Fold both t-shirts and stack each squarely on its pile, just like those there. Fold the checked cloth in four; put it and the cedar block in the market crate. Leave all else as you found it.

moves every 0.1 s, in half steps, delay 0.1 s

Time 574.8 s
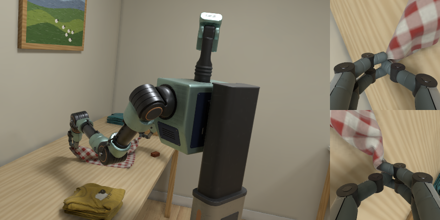C511 R480636719449576540448436556000t500502640i512502645m488502644e557605632 L393636644474576560548564440000t500503642i512495645m488498644e459606548

hold
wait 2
R502498499
R503498500
hold
hold
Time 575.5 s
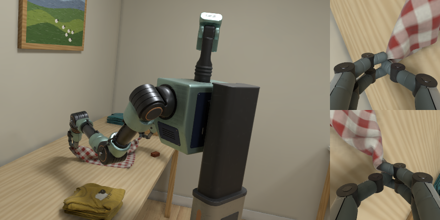C511 R480636719449576540448436556000t500502640i512502645m488502644e557605632 L393636644474576560548564440000t500503642i512495645m488498644e459606548

hold
R502502506 L502502506501502502500
R503506516 L504506515503502500500
R504514527501500502500 L506510526504504499500
R506520536 L509512536504506499500
R510524538501500502500 L510514541506508501500
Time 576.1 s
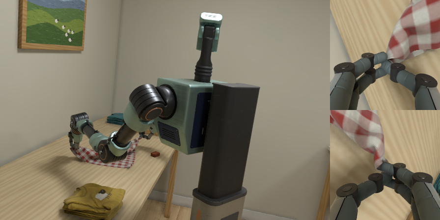C511 R481639723449576540448435556000t500502640i512502645m488502644e557603634 L394638648475574562547565440000t500503642i512495645m488498644e459605550

R512522540504500502500 L513514541506508501500
R513524538504500502500 L514510540506510501500
R512524537505500503500 L516510541506510501500
R515524537504500505500 L518508542506510501500
R518524535504500505500 L519508539506510501500
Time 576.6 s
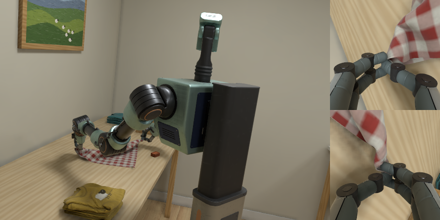C511 R484646734447574542449433554000t500502640i512502645m488502644e556597640 L397642660480571567542568440000t500503642i512495645m488498644e457599556

R517516527505500503500 L517504530504510499500
R513512516504500502500 L514502520503508500500
R507502505
R503498500 L503498500
Lt500485491i500516492
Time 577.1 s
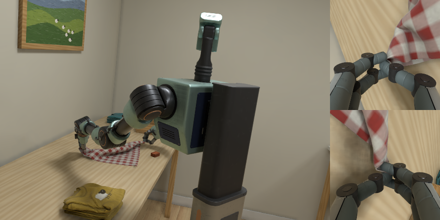C511 R486650740445571543451430552000t500502640i512502645m488502644e555591645 L401643666485570570538570439000t500499640i512495645m488503642e456594560

Li500516491m500509495
Lt500486492
hold
R501494494 L502496496i500516491
R501494492 Li500517491m500510495
hold
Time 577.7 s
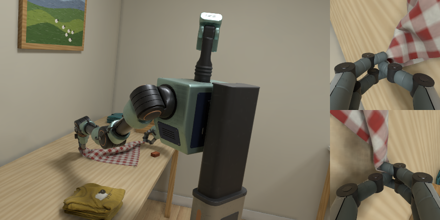C511 R486650740445571544451430552000t500502640i512502645m488502644e555591645 L401643666485570570538570439000t500498640i512495645m488503642e456593560

R502496496 Lt500486491
hold
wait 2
R500494497t500512493i500487493m500487494
R499492498t500502499i500495497m500495498
R497490500t500488504i500508501m500507502
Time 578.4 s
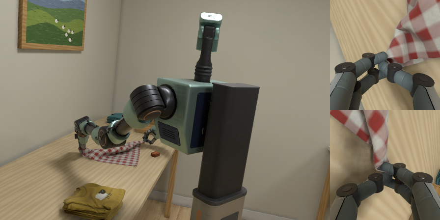C511 R486649740445572543451430552000t500502640i512502645m488503644e555591645 L401643666485570570538570439000t500499641i512495646m488503642e456593560

R497490500t500487505i500509501m500507502
R497488500t500478506i500517502m500512502
R499490498t500481506i500513502m500505501
R499492498t500471506i500522502m500509500
R499490498t500489502i500510501
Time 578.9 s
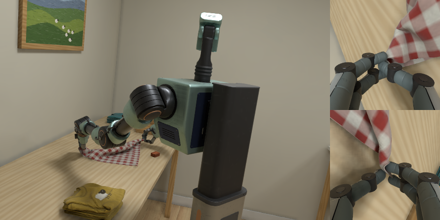C511 R485648741445571544451430552013t500484646i512514646m488513647e554589646 L401643666485570570538570439000t500499641i512495646m488503642e456593560

R503486497t500498500i500503500
R509482495497500500500t500505499i500498500
R516478492496500498500i500497500
R521472491496500498500
R523470487493498498500
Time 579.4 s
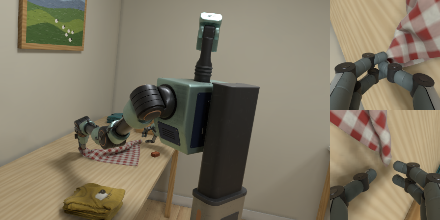C511 R487644740446573542450432554023t500479646i512520647m488519646e557591645 L401643666485570570538570439000t500499641i512495646m488503642e456593560

R520468484492498499500
R513472481490498498500
R508480475489498496500
R502482465487498497500
R502484452486498496500
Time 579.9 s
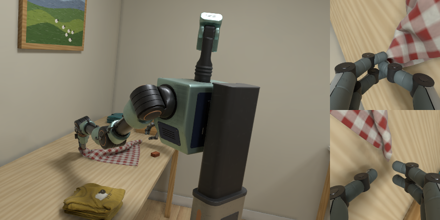C511 R491638736447577535448438558022t500480646i512519647m488519646e560594645 L401643666485570570538570439000t500499641i512495646m488503642e456593560

R499484442486498496500
R497486433486498496500
R495488427486498496500
R495490424486498496500t500501500i500499500
R495492424486498496500m500499500
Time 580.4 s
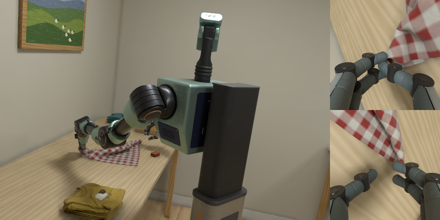C511 R490635720449583525445447565022t500480646i512519647m488519646e563601638 L401643666485570570538570439000t500499641i512495646m488503642e456593560

R495494424486498496500
R493494425485496497500
R494496430485496497500
R495498434486498496500
R495500437487498497500
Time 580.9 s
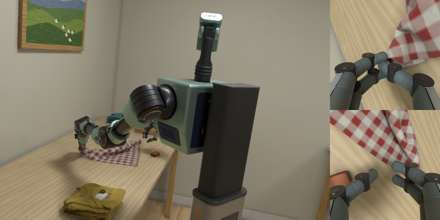C511 R489635701452587513442457569020t500481646i512518647m488518646e563607632 L401643666485570570538570439000t500499641i512495646m488503642e456593560

R494500438487498497500
R492502437487498497500
R494504438489498496500
R492508437488498494500
R492508439489498496500
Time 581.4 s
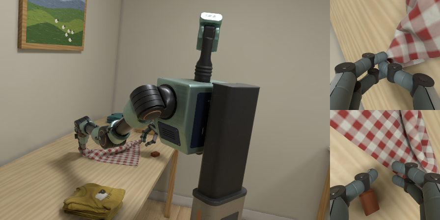C511 R487636687454589504440465572020t500481646i512518647m488518646e562611626 L401643666485570570538570439000t500499641i512495646m488503642e456593560

R492510437487498497500
R492510439487498497500
R491512438487498497500
R489514439489498496500
R492518439489498496500
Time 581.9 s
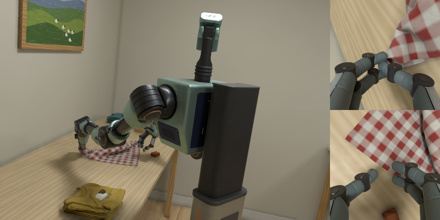C511 R484639669457590493438476575020t500481646i512518647m488518646e558615615 L401643666485570570538570439000t500499641i512495646m488503642e456593560

R492516442490498498500
R493516447490498498500
R492516452490498498500
R493514459492498496500
R494512464493498498500
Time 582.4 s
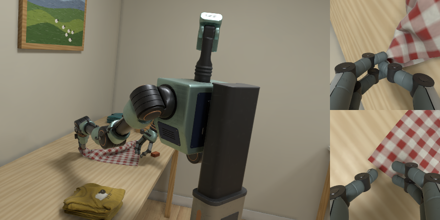C511 R482644657459590486437483575020t500481646i512518647m488518646e556617608 L401643666485570570538570439000t500499641i512495646m488503642e456593560

R494510471494498499500
R497506477
R499504483497500500500
R500502490
hold
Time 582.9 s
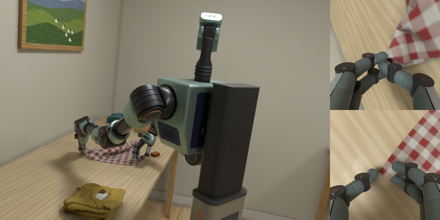C511 R481646650460590481436487576020t500481646i512518647m488518646e554618603 L401643666485570570538570439000t500499641i512495646m488503642e456593560

hold
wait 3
R501500502
hold
hold
hold
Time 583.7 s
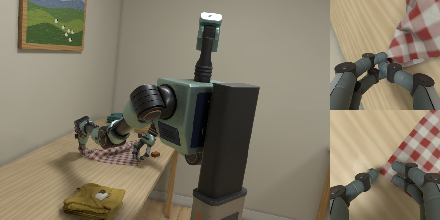C511 R480647650460590481436488576020t500481646i512518647m488518646e554618604 L401643666485570570538570439000t500499641i512495646m488503642e456593560

R500506497
R497514497
R495520497499500498500
R493522498
R493520498
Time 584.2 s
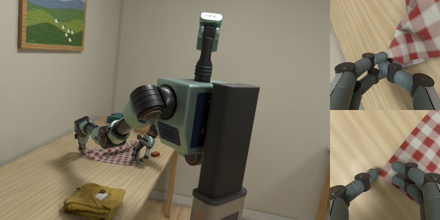C511 R479651650461590480436488576020t500481646i512518647m488518646e553618603 L401643666485570570538570439000t500499641i512495646m488503642e456593560

R495518497
hold
hold
R502498499
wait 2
R499500498
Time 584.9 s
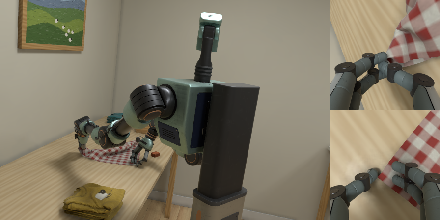C511 R479654650461590480436488576020t500481646i512518647m488518646e553618603 L401643666485570570538570439000t500499641i512495646m488503642e456593560

R499502498
R499504498
R499504498
R497506497
hold
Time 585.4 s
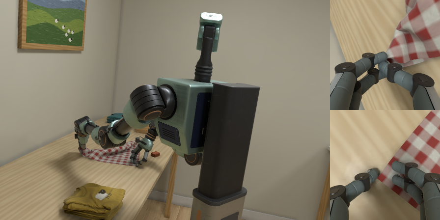C511 R478654650461590480436488576020t500481645i512518647m488518646e553618603 L401643666485570570538570439000t500499641i512495646m488503642e456593560

R500504497
Rm500501501
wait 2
Rt500502499i500498499m500499500
Rt500506498i500495498m500496499
R499506498501500502500t500510496i500492497m500493497
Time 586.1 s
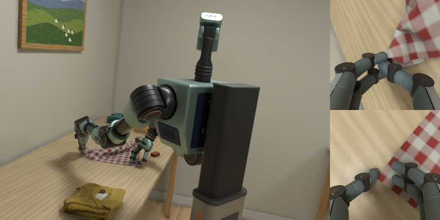C511 R478654650461590481436488576016t500483644i512516646m488517646e553618602 L401643666485570570538570439000t500499641i512495646m488503642e456593560

Rt500514494i500489496m500489496
R502504496501502502500t500511496i500491497m500489497
R503502497t500510496i500491497m500489497
Rt500505499i500495499m500493499
R500502500i500496500
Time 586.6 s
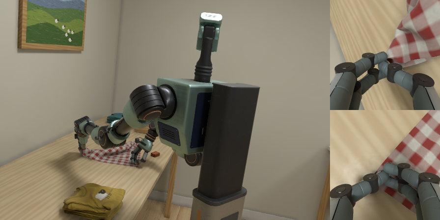C511 R477655650459590482436486576000t500497639i512505642m488506642e553618601 L401643666485570570538570439000t500499641i512495646m488503642e456593560

Rt500501500i500497500m500497500
R500504500t500502500m500497500
Rt500502500m500498500
Rt500505499i500495499m500497500
R500506500m500497500
hold
Rt500509496i500492497m500494499
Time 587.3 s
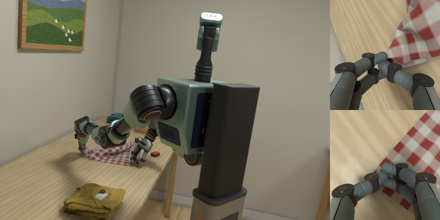C511 R477655650459590482436486576000t500497642i512504644m488503642e553618602 L401643666485570570538570439000t500499641i512495646m488503642e456593560

Rt500516491i500487493m500489495
Ri500486493m500488495
Rt500516491m500488495
Rt500515491m500488495
Ri500487493m500488495
Rt500515491
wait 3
R502496499500500500500t500513492i500488494m500489495
R502492496t500503498i500497498m500497499
R500488497t500492503i500506502m500506502
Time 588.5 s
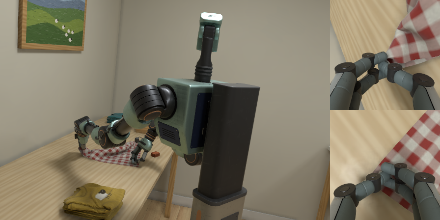C511 R477654650459590482436486576000t500498641i512503644m488503644e553618602 L401643666485570570538570439000t500499641i512495646m488503642e456593560

R502486499t500488504i500510503m500510503
R502488499502496499500
R502494499500490497500t500492502i500507501m500507502
R500496500502484496500
R498496501503480495500t500497500i500503500m500503500
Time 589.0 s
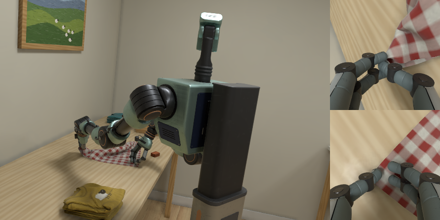C511 R477652650461590481433487573010t500486645i512513646m488513646e552617603 L401643666485570570538570439000t500499641i512495646m488503642e456593560

R498496501502478493500t500498500
R498494501502476493500t500497500i500503500m500503500
R498494501503476495500
R500496500503476495500t500497500i500503500m500503500
R500496500503478495500
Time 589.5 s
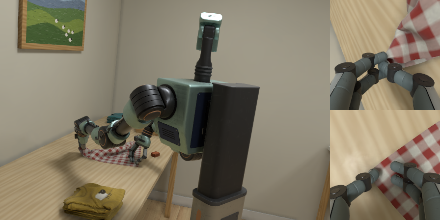C511 R476652651471593476418489556018t500482645i512517646m488517647e546613607 L401643666485570570538570439000t500499641i512495646m488503642e456593560

R500496500502478493500t500498500i500502500m500502500
R498496501503482495500
R500496500502488496500
hold
R502498499500498500500
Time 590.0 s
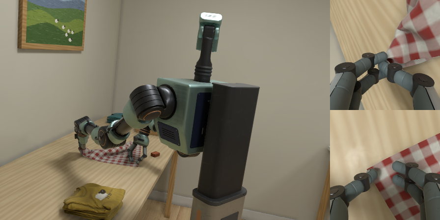C511 R476651651479594474411492544022t500480645i512519647m488519647e543611609 L401643666485570570538570439000t500499641i512495646m488503642e456593560

hold
hold
R502500499
R503502497
R503506495
R503506495
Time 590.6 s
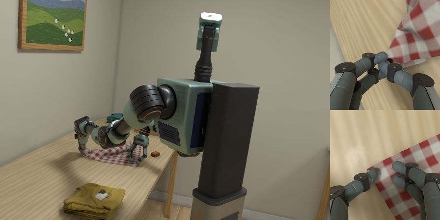C511 R477652651479594474410492544022t500480645i512519647m488519647e543611609 L401643666485570570538570439000t500499641i512495646m488503642e456593560

R502506496
R503504497
hold
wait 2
R500500500
R499502498
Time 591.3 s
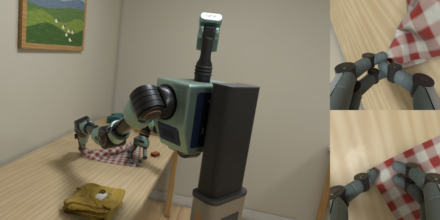C511 R477653651479594474410492544022t500480645i512519647m488519647e544612609 L401643666485570570538570439000t500499641i512495646m488503642e456593560

R499506496
R499506496
R501508494
hold
hold
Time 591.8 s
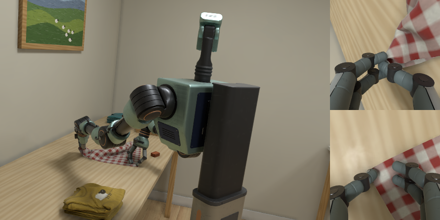C511 R476654651478594474410491544021t500480645i512519647m488518646e543612608 L401643666485570570538570439000t500499641i512495646m488503642e456593560

Rm500501501
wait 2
R500506497500500500500t500501500i500498500m500499500
Rt500505499i500496499m500496499
Rt500510497i500492498m500492498
R500506497501500502500t500515494i500489496m500489496
R500506497t500514494i500488496m500487496
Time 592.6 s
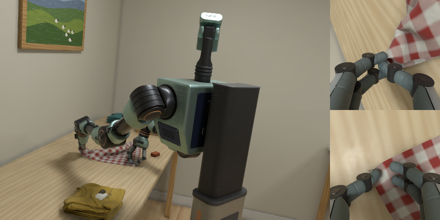C511 R476654651478594475411491544011t500487643i512513645m488516645e543612608 L401643666485570570538570439000t500499641i512495646m488503642e456593560

Rt500508497i500492498m500490498
R500502497500500503500
R500504497t500500502i500499501m500498501
R500506497500502503500
Rt500499502i500500501m500501502
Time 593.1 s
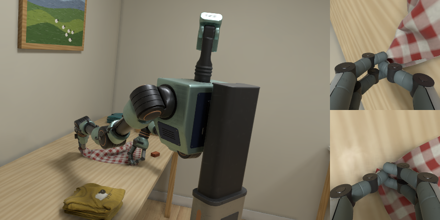C511 R475655651476594476411488544000t500495641i512506644m488505642e544612608 L401643666485570570538570439000t500499641i512495646m488503642e456593560

R500506497501502502500
Rt500498502i500500501m500502503 L502498499
R500508497500500503500t500500501
R500508497501500504500
R502508496501502504500t500507497i500494498m500498501
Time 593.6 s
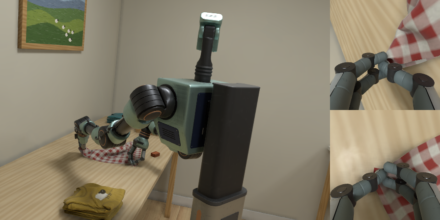C511 R475655651473594478412485544000t500494643i512506645m488503642e545613607 L401643666485570570538570439000t500499641i512495646m488503642e456593560

R500506497t500515492i500488494m500492497
Rt500519489i500484492m500488495
R500508497
hold
R502498499500500500500t500516490
hold
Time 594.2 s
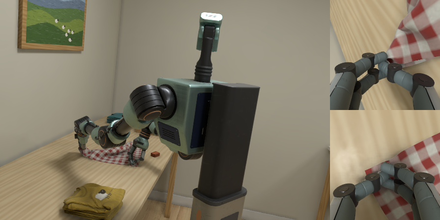C511 R474655651472593478412484545000t500498642i512502644m488501642e545613606 L401643666485570570538570439000t500499641i512495646m488503642e456593560

Rm500489495
Ri500487493
Rt500517490m500489495
hold
R502496499t500514492i500489495m500491496
R502492499t500504498i500497499m500498500
R500488497t500492503i500507502m500508503
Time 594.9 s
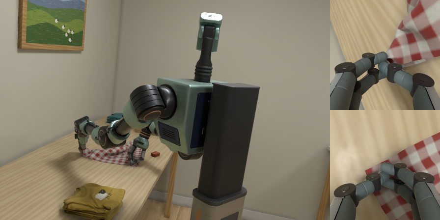C511 R475655651472593478412484545000t500498642i512502644m488501643e545613606 L401643666485570570538570439000t500499641i512495646m488503642e456593560

R500486497t500492503i500507502m500507503
R499488498t500489503i500509502m500510503
R499492498500498500500t500495501i500504501m500504501
R499496498500494497500t500493501i500507501m500508501
R497496497499490496500t500498500i500502500m500503500
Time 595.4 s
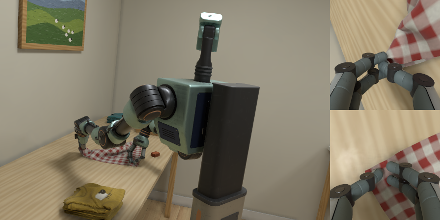C511 R474652651472594478412484544006t500487645i512511647m488511646e544612607 L401643666485570570538570439000t500499641i512495646m488503642e456593560

R496494498499490496500t500493500i500508500m500508500
R496496498499490496500t500497500i500503500m500503500
R496494498499490496500t500492500i500508500m500508500
R496496495499488496500t500497500i500503500m500502500
R495494497499488496500t500493500i500508500m500508500
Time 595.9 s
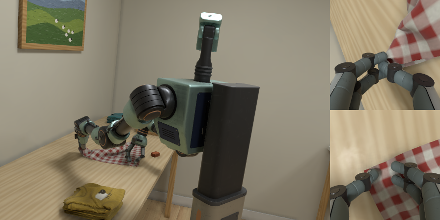C511 R473652651478594475407488536023t500479646i512519647m488519647e540610609 L401643666485570570538570439000t500499641i512495646m488503642e456593560

R495496497499490496500t500498500i500502500m500502500
R496496498499490496500t500493500i500508500m500508500
R496496498499490496500t500497500i500502500m500502500
R497496497499492496500t500494500i500506500m500506500
R497496497500494497500
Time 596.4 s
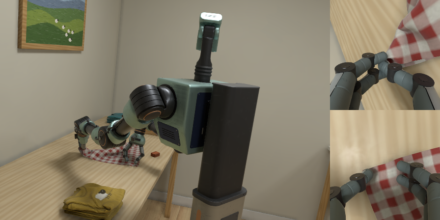C511 R472651650485595472404493527036t500472646i512526647m488526647e537606611 L401643666485570570538570439000t500499641i512495646m488503642e456593560

R499496498499496498500
hold
R502498499
hold
hold
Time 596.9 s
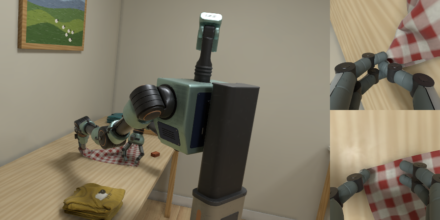C511 R471651650487595471403494525044t500469646i512530647m488530647e536606612 L401643666485570570538570439000t500499641i512495646m488503642e456593560

R503500497
R504502499
R506504501
R507506502502500499500
R507508502
R506506501
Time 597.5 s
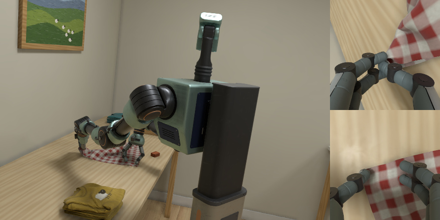C511 R472652651487595471403494525044t500469646i512530647m488530647e537606612 L401643666485570570538570439000t500499641i512495646m488503642e456593560

R504504499
hold
hold
hold
R502500499
R502502499
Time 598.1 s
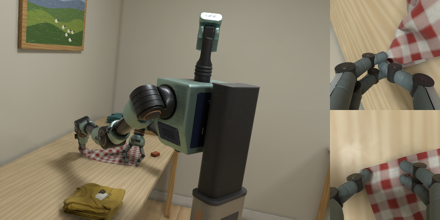C511 R473653651487595472403494525044t500469646i512530647m488530647e537606612 L401643666485570570538570439000t500499641i512495646m488503642e456593560

R500504497
R502506496
R501506494
R501508494
hold
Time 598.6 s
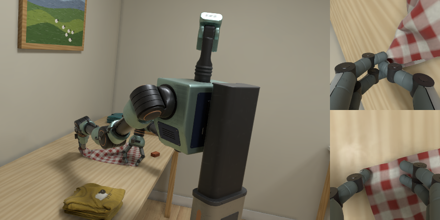C511 R473654651487595472403494525044t500469645i512530647m488530646e537606612 L401643666485570570538570439000t500499641i512495646m488503642e456593560

R502506496m500501500
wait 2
Ri500499499
Rt500503499i500497499m500499500
R499506496t500507499i500494499m500495500
R497504497t500514496i500490498m500489498
R497504497t500521493i500484496m500483496
R500506497500500500500t500521492i500483495m500481495
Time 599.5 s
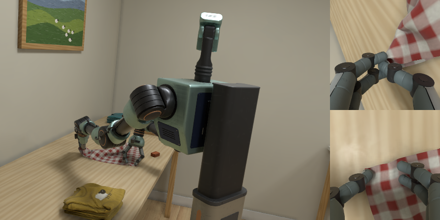C511 R472654651487595472403494525032t500476644i512524645m488527646e537606612 L401643666485570570538570439000t500499641i512495646m488503642e456593560

R500504497t500512496i500489497m500487497
R500502497t500503501i500495500m500494500
R500502497500500503500t500496504i500500502m500499502
R500504497t500495504i500502502m500501502
R499504496t500493504i500505503m500505503
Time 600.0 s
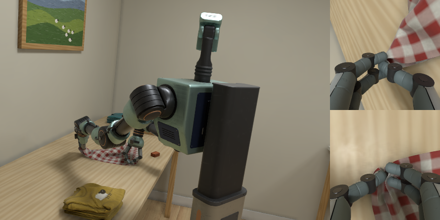C511 R471655651486595472403493525000t500492640i512509643m488510642e537606612 L401643666485570570538570439000t500499641i512495646m488503642e456593560

R497506497500500500500t500491504i500507503m500508504
Rt500492504i500507503
Rt500491504m500510505
R500508497498500501500t500491504m500511505
R502508496t500490503i500501500m500511505
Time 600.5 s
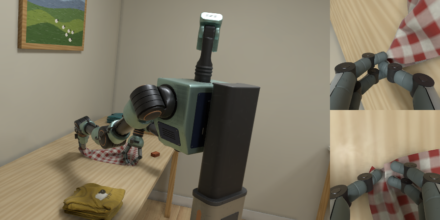C511 R470655651485595473403492525011t500486644i512517647m488512644e537606612 L401643666485570570538570439000t500499641i512495646m488503642e456593560

Rt500490503m500512505
Rt500490503m500512504
Rt500491503m500512504
Rt500491503m500513504
hold
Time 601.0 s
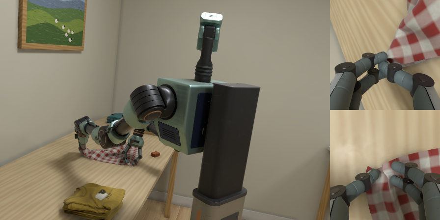C511 R470654651484595473404491525017t500482645i512518647m488516646e537606612 L401643666485570570538570439000t500499641i512495646m488503642e456593560

Rm500512503
Rt500491502
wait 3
Rm500508502
Rm500507502
hold
Rt500493502m500506502
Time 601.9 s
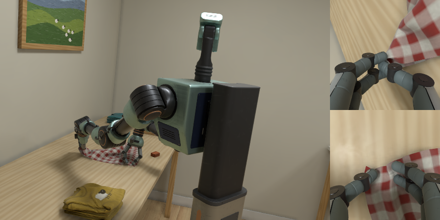C511 R470654651484595473404491525022t500480645i512518647m488520647e537606612 L401643666485570570538570439000t500499641i512495646m488503642e456593560

hold
Rt500498501i500499500m500501501
R503510497500502500500t500506498i500495498m500495498
R503508497t500514495i500489496m500489496
R502508499500502503500t500522490i500484493m500482493
Rt500521489i500484493m500480493
R502502499t500514493i500488495
R500502497t500510496i500491497m500488496
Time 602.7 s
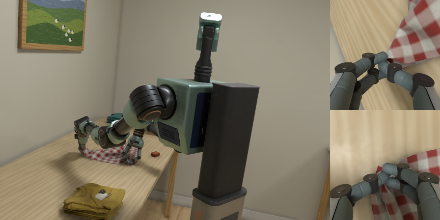C511 R470655651482595473404489526000t500498638i512504641m488508643e537607611 L401643666485570570538570439000t500499641i512495646m488503642e456593560

R500504497i500491497m500488496
R499506498t500510495
R499506498t500511494i500490496m500487495
R499506498t500512494i500490496
Rm500487495
